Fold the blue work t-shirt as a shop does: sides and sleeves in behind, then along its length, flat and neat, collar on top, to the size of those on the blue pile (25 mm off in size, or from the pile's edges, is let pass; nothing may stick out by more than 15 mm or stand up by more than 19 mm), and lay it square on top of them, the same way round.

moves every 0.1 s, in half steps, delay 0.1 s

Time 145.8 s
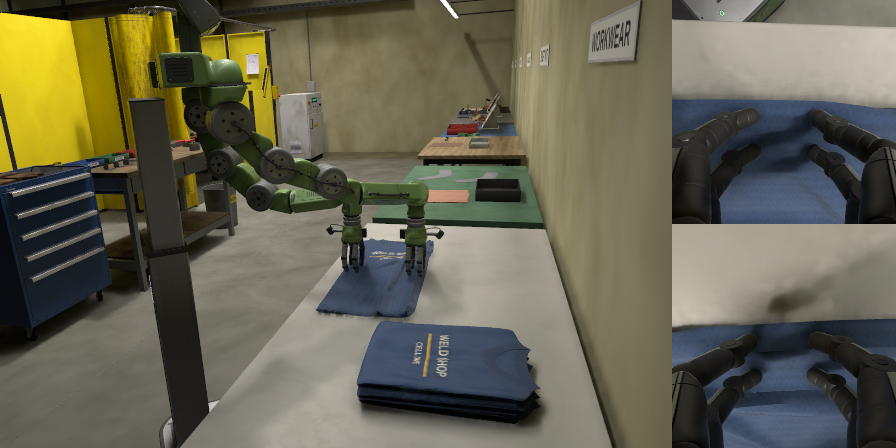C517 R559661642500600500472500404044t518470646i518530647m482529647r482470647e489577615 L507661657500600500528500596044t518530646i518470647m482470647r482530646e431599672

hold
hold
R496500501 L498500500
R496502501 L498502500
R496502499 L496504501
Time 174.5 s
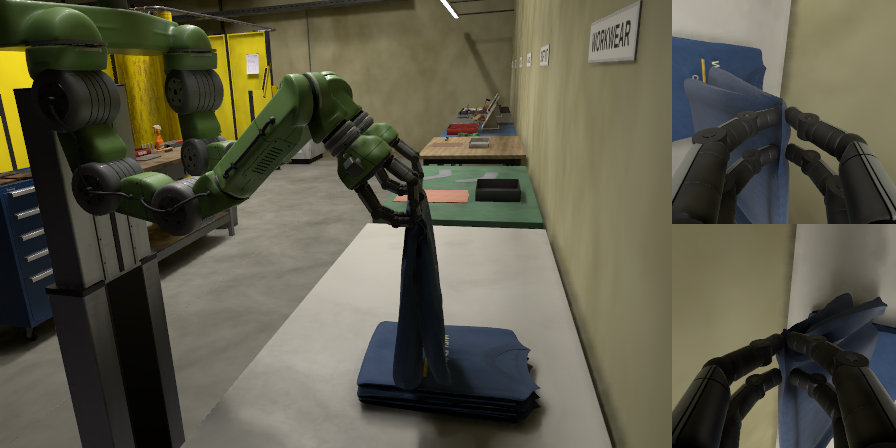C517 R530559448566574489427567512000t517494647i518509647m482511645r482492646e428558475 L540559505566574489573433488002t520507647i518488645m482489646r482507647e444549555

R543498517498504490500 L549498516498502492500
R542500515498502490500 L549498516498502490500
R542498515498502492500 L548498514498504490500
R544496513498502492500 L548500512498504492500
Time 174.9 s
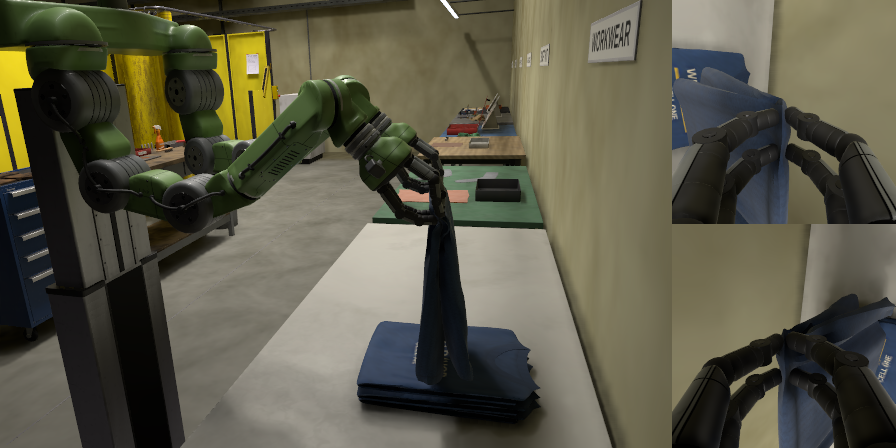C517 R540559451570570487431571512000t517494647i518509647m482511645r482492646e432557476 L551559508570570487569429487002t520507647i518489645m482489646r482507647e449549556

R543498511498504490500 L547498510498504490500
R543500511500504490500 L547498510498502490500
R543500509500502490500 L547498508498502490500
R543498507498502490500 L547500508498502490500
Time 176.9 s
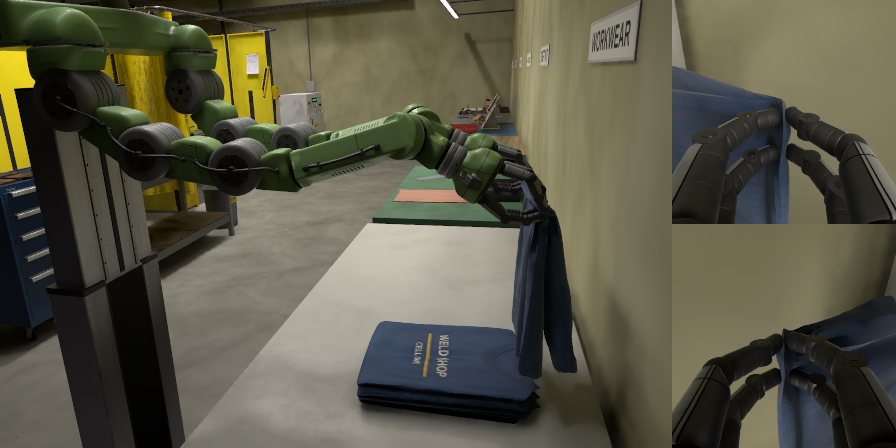C517 R584562455585548478453588511000t517494647i518509647m482511645r482491646e453541480 L598562511585548478546412489002t520507647i518489645m482490646r482508647e473541556

R514498499499500494500 L516498499499500496500
R512500499 L512500499499500494500
R510498500499502496500 L510498498
R504498501 L508496500499502496500
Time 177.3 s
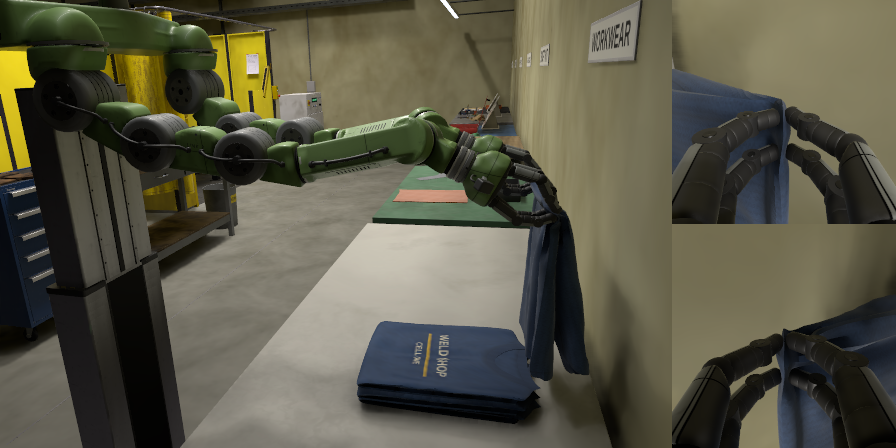C517 R588562454586546478456589511000t517494647i518509647m482511645r482491646e456536480 L602562510587545478544411489002t520507647i518489645m482490646r482508647e476538555

R500498500499500496500 L504498501
R498496500 L500500502
R496496499 L498496500500500498500
hold
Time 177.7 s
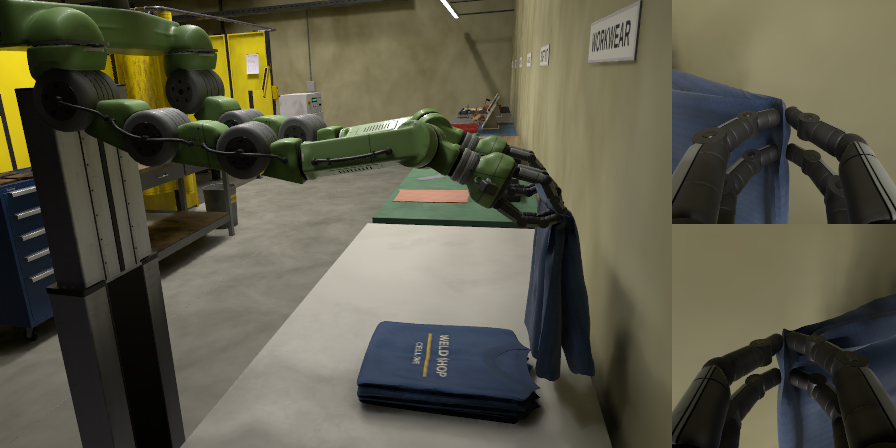C517 R590562454587544477458590510000t517494647i518509647m482511645r482491646e458534480 L604562510587544477543410489002t520507647i518489645m482490646r482508647e478537555

hold
R492498502
hold
hold
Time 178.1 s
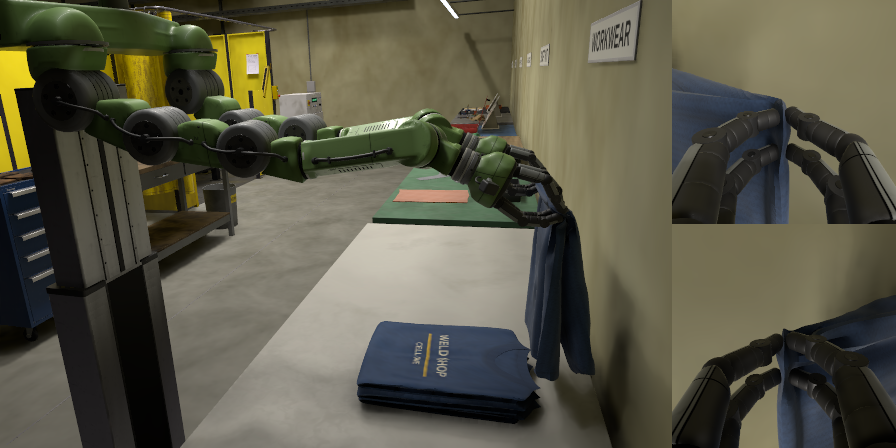C517 R590562454587544477457590510000t517494647i518509647m482511645r482491646e458533480 L604562510587544477542410489002t520507647i518489645m482490646r482508647e478536555

hold
hold
R487498499 L492500500
R487500499
hold
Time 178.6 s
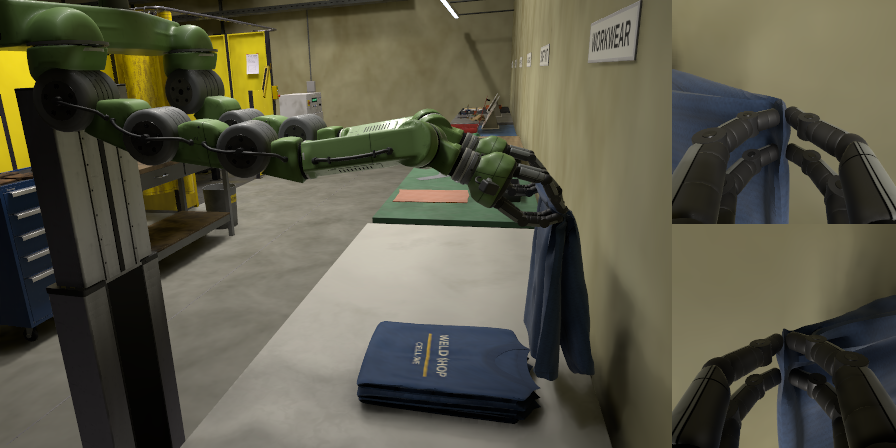C517 R590562454587544477457590510000t517494647i518509647m482511645r482491646e458534480 L604562510587544477543410489002t520507647i518489645m482490646r482508647e478537555

hold
hold
hold
hold
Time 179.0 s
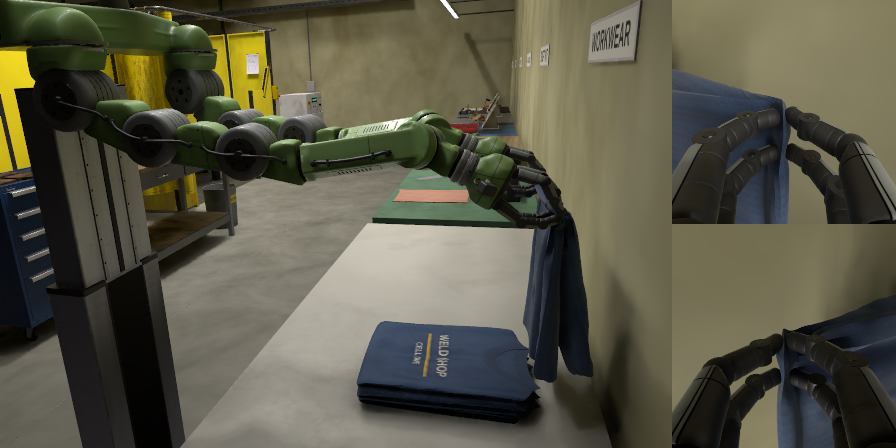C517 R589563454587544477457590510000t517494647i518509647m482511645r482491646e457534480 L604562510587544477543410489002t520507647i518489645m482490646r482508647e478537555

hold
hold
R492496500
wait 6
R492502502 L494502501
R492514502e504506499 L494516501e505506497
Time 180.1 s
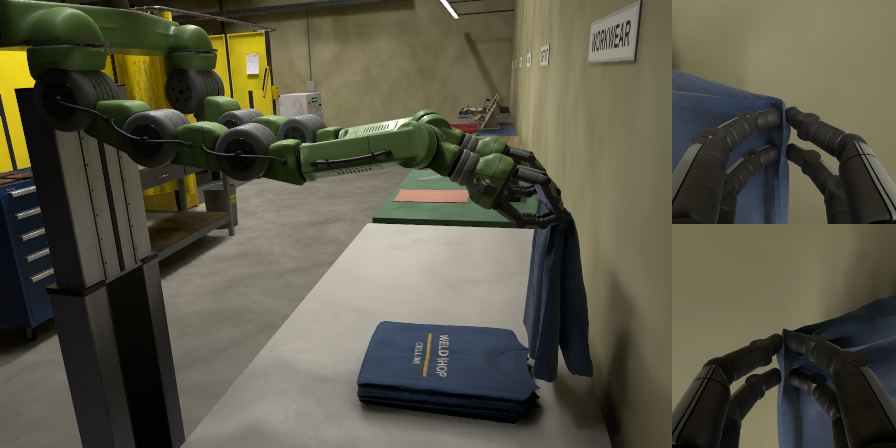C517 R589563454587544477457590510000t517494647i518509647m482511645r482491646e457535480 L604562510587544477542410489002t520507647i518489645m482490646r482508647e478537555

R492532502e504520499 L494532501e505520497
R494542501e506526499 L494542501e505530497
R494538501e506526499 L496538501e505530497
R494532501e504526499 L496534501e506528499
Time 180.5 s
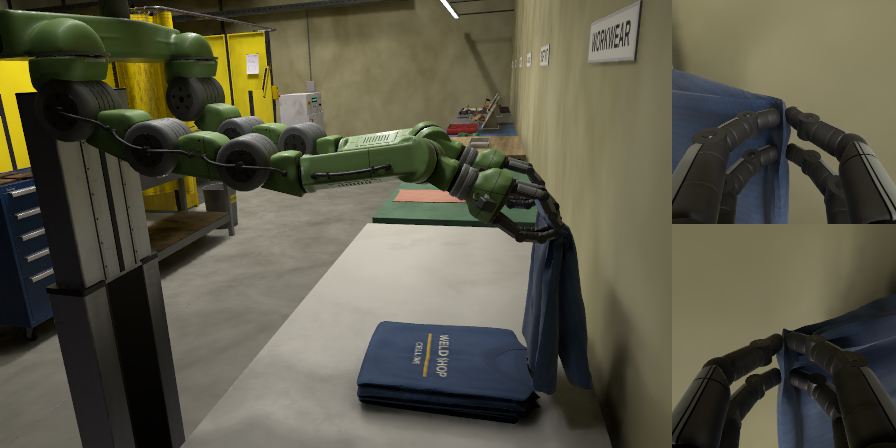C517 R589570454587544477457590510000t517494647i518509647m482511645r482491646e457539480 L604570510587544477543410489002t520507647i518489645m482490646r482508647e478542555

R492530500e504528499 L495528503e506528499
R492522500e504526499 L493520504e504526499
Re504512499 Le505512497
R492496502 L494498501
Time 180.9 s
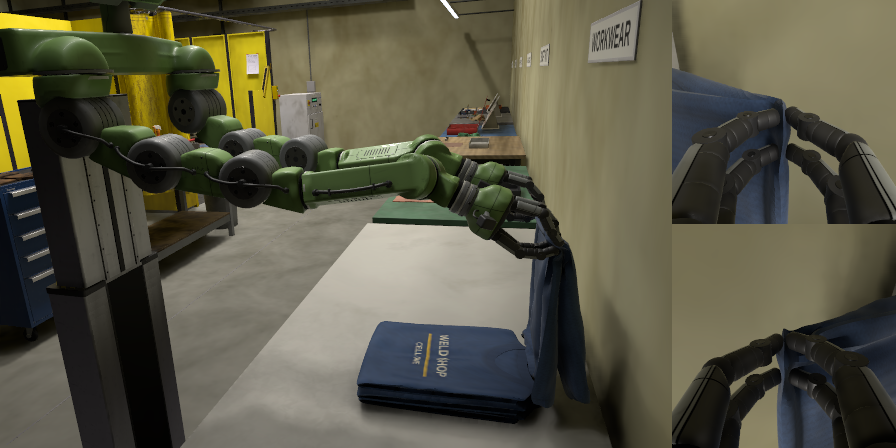C517 R589576454587544477457590510000t517494647i518509647m482511645r482491646e457547480 L604576510587544477543410489002t520507647i518489645m482490646r482508647e477549555

hold
hold
hold
R492498502502500500500
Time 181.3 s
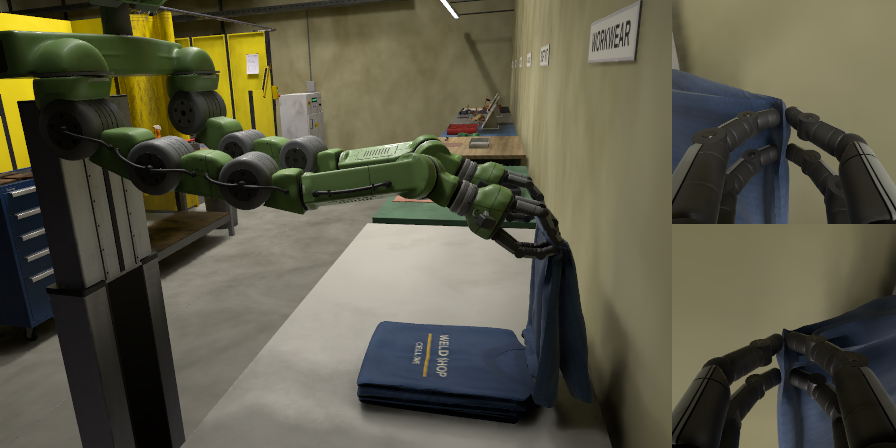C517 R589576454587544477457590510000t517494647i518509647m482511645r482491646e457548480 L604576510587544477543410489002t520507647i518489645m482490646r482508647e477550555

R490498502 L492500502502500500500
R486500501 L488502503
R484502501 L484502503
R482504504 L483506506
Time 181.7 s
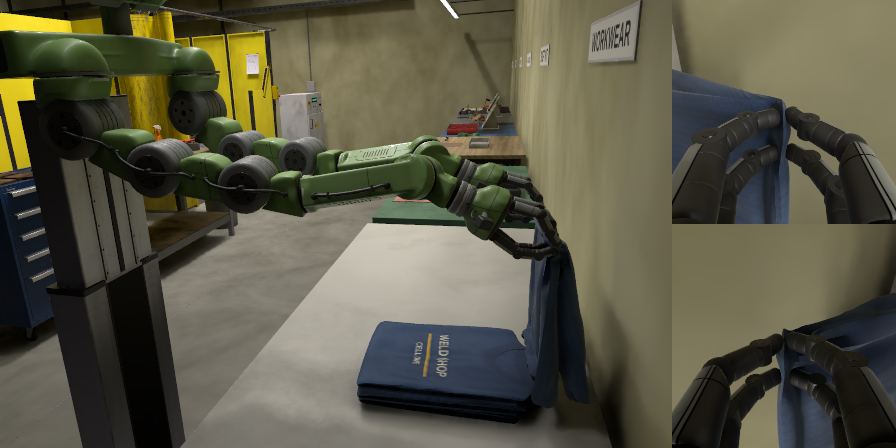C517 R588577454587544478457590511000t517494647i518509647m482511645r482491646e457550480 L603577510587544477543410489002t520507647i518489645m482490646r482508647e477550555

R479508505 L480506504
R477510505 L477510505
R475510506 L475510506
R471512506 L473514508
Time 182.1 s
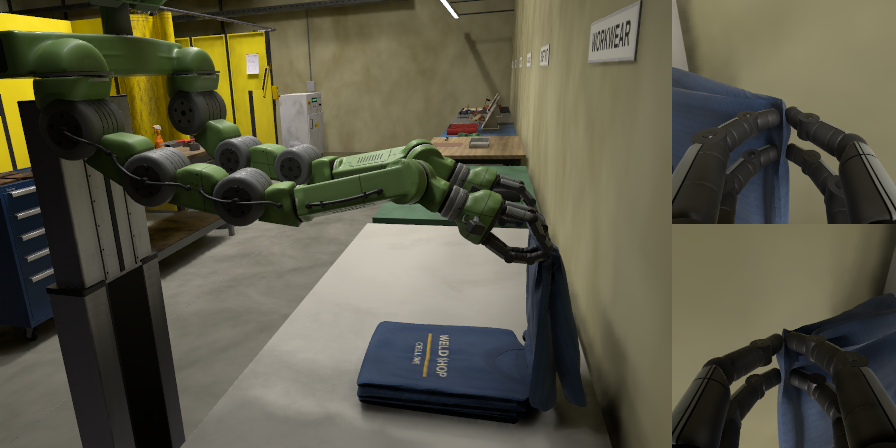C517 R585579455587544478457590511000t517494647i518509647m482511645r482491646e454556480 L599579511587544477543410489002t520507647i518489645m482490646r482508647e474555556

R469514507 L471514506500500500500
R469516507502500502500 L469516507
R467518507 L467518507
R465520508 L465522510500500502500
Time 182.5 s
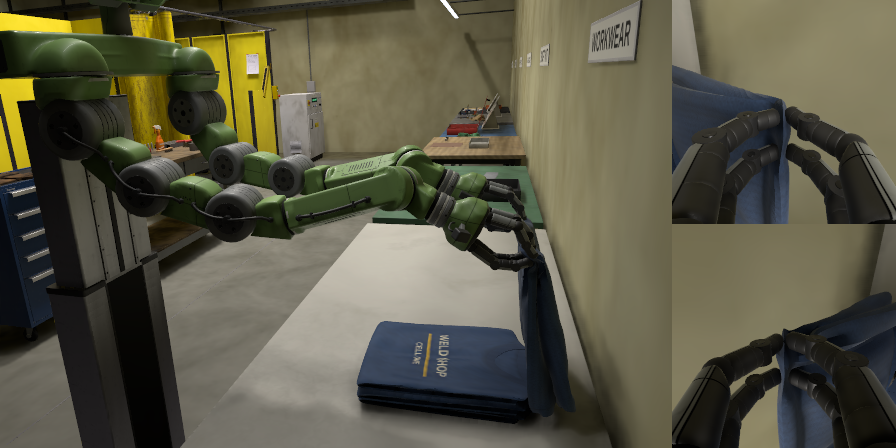C517 R579582456587545478457589512000t517494647i518509647m482511645r482491646e449563481 L594582512587544477543410489002t520507647i518489645m482490646r482508647e469561558

R463522508 L465522510
R463522508500502500500 L463522510
R463524510 L461524511
R461526511500500502500 L461526511
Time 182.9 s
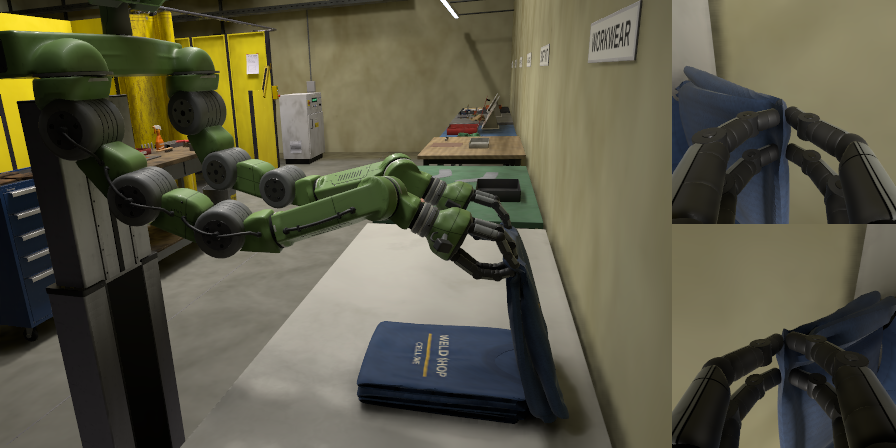C517 R572587458586545478456589512000t517494647i518509647m482511645r482491646e443572482 L587588514586545478544411489002t520507647i518489645m482490646r482508647e463568560

R461526509 L461526511500500502500
R461528509500500502500 L461528509
R459530511 L461528509502500502500
R461528511 L461530511
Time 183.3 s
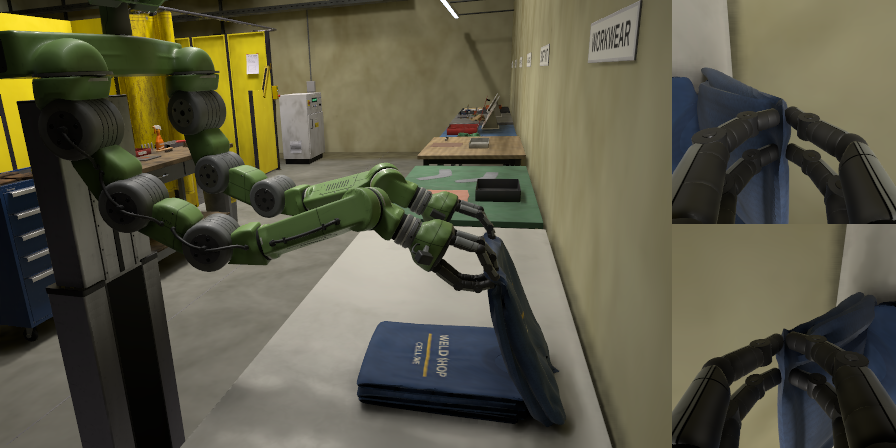C517 R564594460586547478455588512000t517494647i518509647m482511645r482491646e436579484 L579594516586547478545411489002t520507647i518489645m482490646r482508647e456575562

R461528511500500502500 L461528511
R461530511 L461530511500500502500
R463528510 L463528508
R463528508 L463528508500500502500
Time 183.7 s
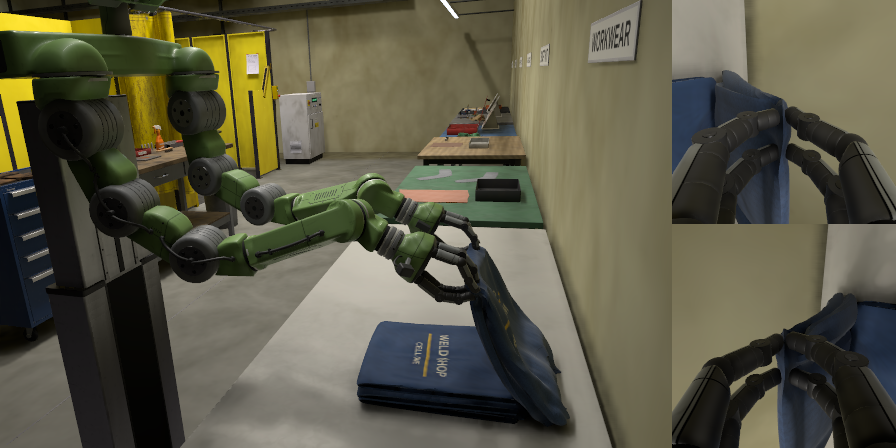C517 R556600462585548478454588512000t517494647i518509647m482511645r482491646e428585485 L571600518585548478546412488002t520507647i518489645m482490646r482508647e449580565

R465526508500500502500 L463528510
R465528510 L465526510500500502500
R467526509502500502500 L467524509
R469524509502500502500 L471522508500500502500
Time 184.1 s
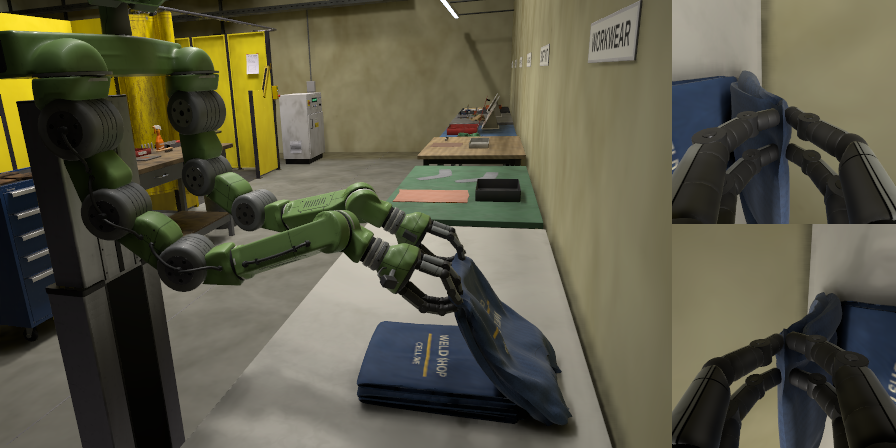C517 R549606464585549478453587512000t517494647i518509647m482511645r482491646e421590486 L564606519585549478547413488002t520507647i518489645m482490646r482508647e443585568

R471522506500500502500 L471524508
R473522506500500502500 L473522506
R475518506 L475522506500500502500
R477516507 L479516505
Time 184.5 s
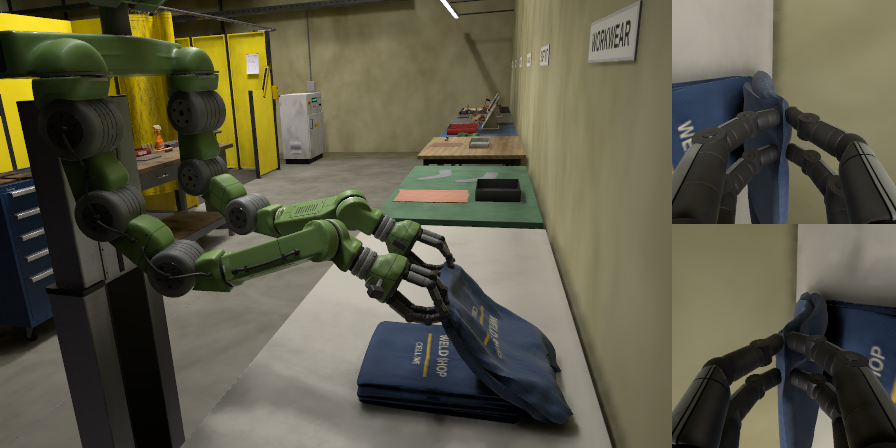C517 R544611465584550479451586513000t517494647i518509647m482511645r482491646e416593487 L558611521584550478548413488002t520507647i518489645m482490646r482508647e438588570

R479516507500500502500 L479514505
R482514504 L480514504502500502500
R484510503 L485512505
R486508503 L489508505
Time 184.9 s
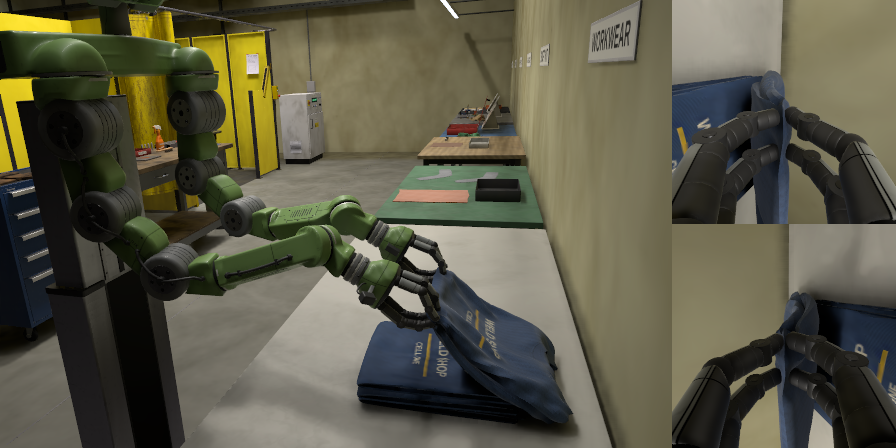C517 R540615466583551479451586513000t517494647i518509647m482511645r482491646e412595488 L555615522583551479549414487002t520507647i518489645m482490646r482508647e434589571

R490506502 L488508503
R492504502 L490504502
R494502501
hold
